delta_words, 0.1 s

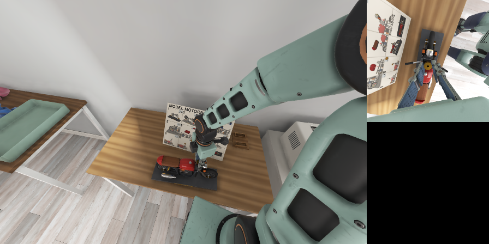R 77 586 263, 0 100 -1, 31 -1 -95, 24. Base. Camera 802, 0 76 65, 100 0 0

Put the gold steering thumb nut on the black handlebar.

R right 1 down 1 cw 18 open 15 B500500500
